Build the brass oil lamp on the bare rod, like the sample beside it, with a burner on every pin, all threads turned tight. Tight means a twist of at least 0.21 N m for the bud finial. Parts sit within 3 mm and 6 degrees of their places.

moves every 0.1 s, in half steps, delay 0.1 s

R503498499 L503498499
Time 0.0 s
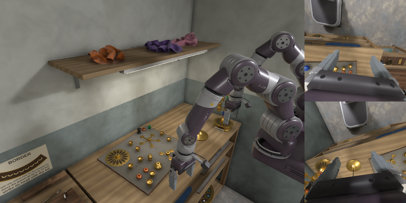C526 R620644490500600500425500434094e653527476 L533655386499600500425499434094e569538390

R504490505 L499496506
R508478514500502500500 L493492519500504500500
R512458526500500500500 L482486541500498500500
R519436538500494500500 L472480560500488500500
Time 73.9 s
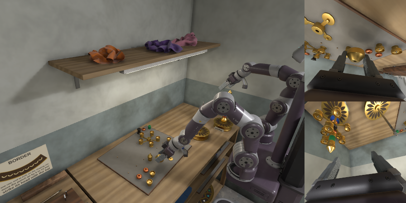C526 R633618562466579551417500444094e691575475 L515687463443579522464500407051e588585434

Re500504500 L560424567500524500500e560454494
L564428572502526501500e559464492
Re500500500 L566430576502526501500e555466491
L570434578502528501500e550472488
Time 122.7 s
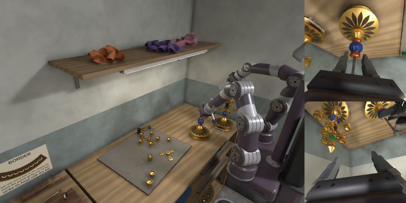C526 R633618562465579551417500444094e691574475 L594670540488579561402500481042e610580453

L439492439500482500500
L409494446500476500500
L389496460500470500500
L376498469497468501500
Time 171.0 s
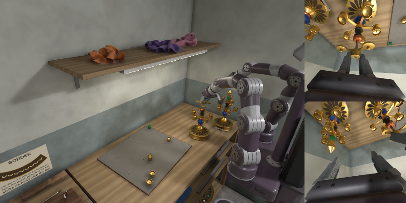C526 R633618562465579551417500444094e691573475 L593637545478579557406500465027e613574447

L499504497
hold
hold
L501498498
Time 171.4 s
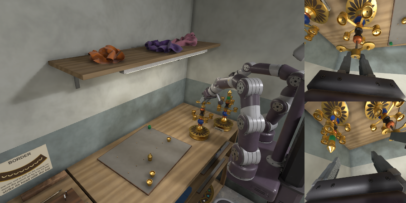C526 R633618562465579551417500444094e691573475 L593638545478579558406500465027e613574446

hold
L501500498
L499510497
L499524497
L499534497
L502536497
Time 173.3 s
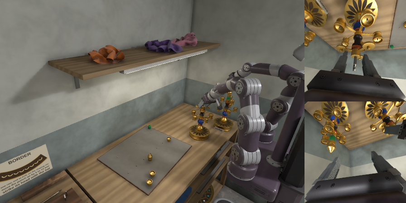C526 R633618562465579551417500444094e691573475 L593647545478579558406500465045e613575449

L499500497
L504498486
L508496472
L503484457
L491474445498498499500
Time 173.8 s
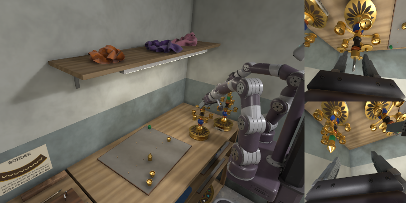C526 R633618562465579551417500444094e691573475 L594646541478578558406500465045e614574444

L470474430498494499500
L451482416498488499500
L434494408499484502500
L429502409499482502500
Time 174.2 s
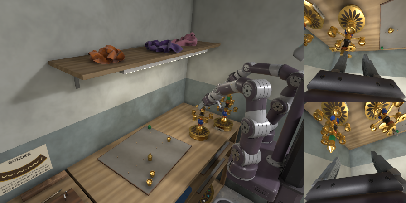C526 R633618562465579551417500444094e691573475 L585642525475579556409500459045e614571430

L423510411497482501500
L421516414498480499500e511494462
L420520416498478499500e511494474
L419524415499476502500e509496485
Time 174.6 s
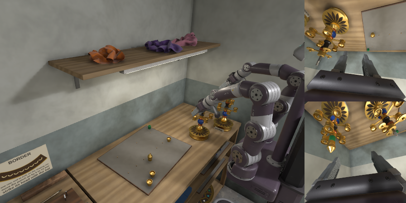C526 R633618562465579551417500444094e691572475 L570645507468579553415501447045e617570422

L417528414499472502500
L416528415499470502500
L416532418497468501500
L415536417497466501500
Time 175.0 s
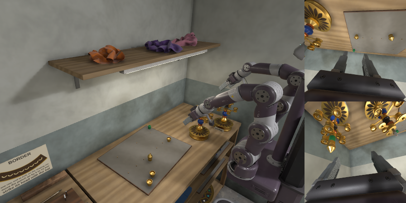C526 R633618562465579551417500444094e691572475 L553651491458579545427501431045e618571421

L416538415497464501500
L417540417499466502500
L416542418499466502500
L416546418499466502500
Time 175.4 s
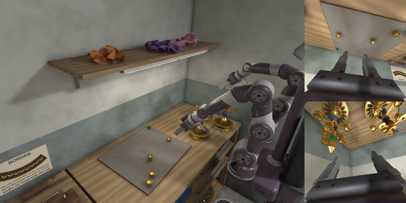C526 R633618562465579551417500444094e691572475 L537660475449579534445500416045e611571426

L418548419499468502500
Re500502500 L421552419499470502500e425510519
Re500502500 L421556419499472502500e415516516
L423560420497474501500e413526508
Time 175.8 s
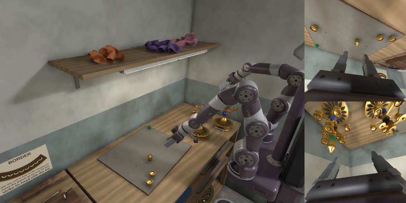C526 R633618562465579551417500444094e691572475 L521671460443579523464500407045e597574430

L428564423499476502500e412534502
L433568426499476502500
L439574435499480502500
L450576444499482502500
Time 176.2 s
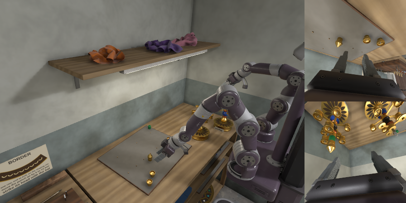C526 R633618562465579551417500444094e691572475 L507685446440579513478500402045e579582431

L464564459499488502500
L477548472499492502500
L490526487
L499510494500498500500
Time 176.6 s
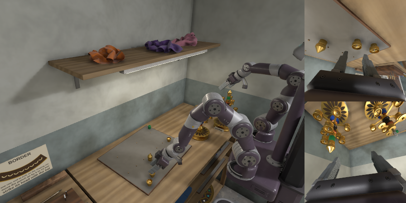C526 R633618562465579551417500444094e691572475 L501695440439579509484500401045e569589430

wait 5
L502498501
hold
hold
Re500516500 L503512502e502514501
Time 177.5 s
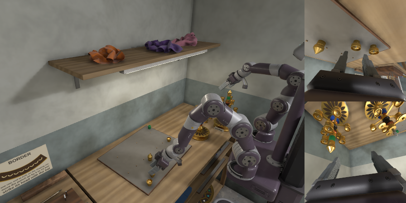C526 R633618562465579551417500444094e691572475 L501696440439579509485500401045e568589430

L502524504
L502528504
L502518501
L503512499
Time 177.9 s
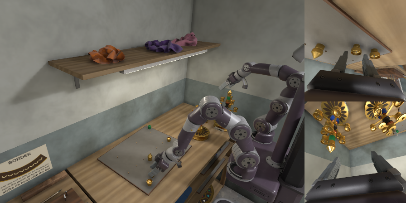C526 R633618562465579551417500444094e691574475 L502701441439579509485500401045e566593430

hold
hold
hold
L502498501500500500460
L502498501500500500460
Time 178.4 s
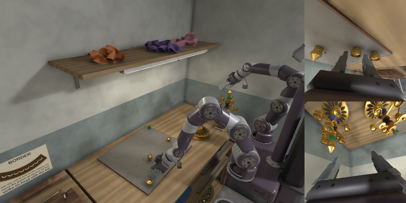C526 R633618562465579551417500444094e691574475 L502701441439579509485500401040e566593430

L500498500500500500469
hold
L501488498
L503470499
L504450505
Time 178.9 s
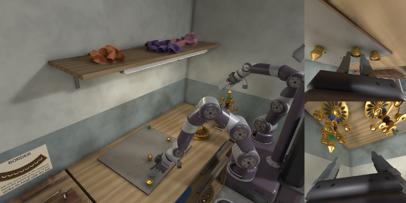C526 R633618562465579551417500444094e691574475 L501700440440579509485500401030e568592430

L509436512500504500500
L520430529500510500500
L537430551500514500500
L550432568500518500500
